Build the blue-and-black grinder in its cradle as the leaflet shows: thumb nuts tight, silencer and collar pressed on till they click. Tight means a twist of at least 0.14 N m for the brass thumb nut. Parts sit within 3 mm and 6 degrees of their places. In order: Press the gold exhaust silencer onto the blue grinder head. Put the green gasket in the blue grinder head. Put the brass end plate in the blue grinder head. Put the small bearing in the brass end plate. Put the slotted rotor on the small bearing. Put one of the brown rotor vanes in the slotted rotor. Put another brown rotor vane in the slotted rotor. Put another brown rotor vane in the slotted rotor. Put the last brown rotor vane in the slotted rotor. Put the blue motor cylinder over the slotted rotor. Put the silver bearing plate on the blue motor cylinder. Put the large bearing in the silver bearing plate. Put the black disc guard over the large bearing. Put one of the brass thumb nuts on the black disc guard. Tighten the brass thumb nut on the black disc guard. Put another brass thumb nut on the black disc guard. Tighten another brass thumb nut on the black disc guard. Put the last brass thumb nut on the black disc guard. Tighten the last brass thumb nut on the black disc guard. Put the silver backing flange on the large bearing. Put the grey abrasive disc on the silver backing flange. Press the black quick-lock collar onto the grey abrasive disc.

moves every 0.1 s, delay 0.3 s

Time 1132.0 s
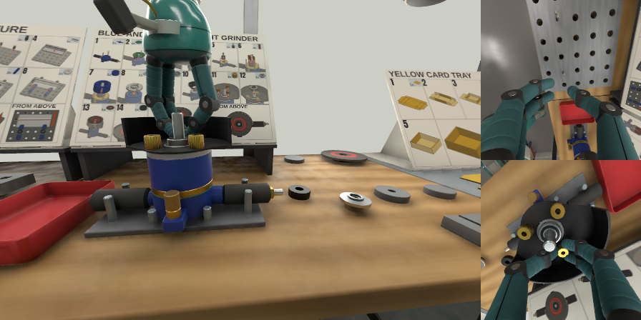C516 R477504313496599513409491540005t500488644i512509645m488512647e553456307 L376486281500600500507500600019t500519645i512482646m488482647e360442210 E494516

R500495501
R500491501m500502500
R500490501e500492499
R501493501500497500500t500501500e501493499
R500497502499482498500t500499500i500502500m500503499e502499500
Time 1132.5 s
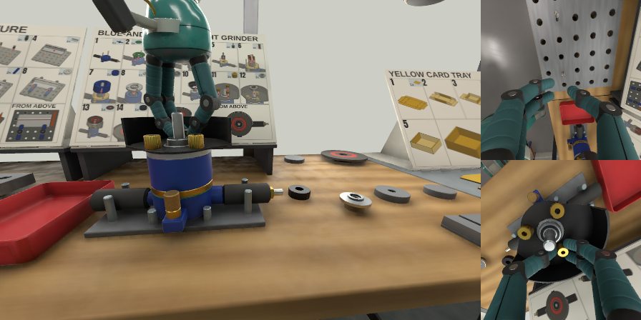C516 R477503313496599513409491541011t500485644i512512646m488514647e553455307 L376486281500600500507500600019t500519645i512482646m488482647e360442210 E494516

R500499502498465497500t500499501i500503501m500502500
R499500501498457496500t500498501
R499499502499460497500t500498501i500502501
R499500501499475498500
R500500500500491499500i500501500
